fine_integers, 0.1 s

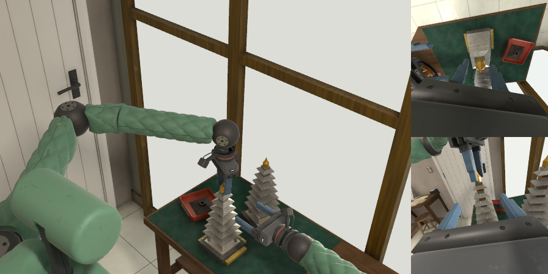R 704 -124 245, 28 96 0, 96 -28 0, 88. L 739 -12 286, 0 1 -100, 61 79 0, 46. Camera -350 -586 1314, 71 42 -56, 51 -86 -1
70376,-12369,24497,-14154,-10632,-14148,8818,73891,-1157,28625,-10092,-29726,-71,4578

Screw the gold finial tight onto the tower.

70347,-12364,24517,-14162,-10643,-14153,8818,73855,-1156,32468,-10099,-29733,-70,4578
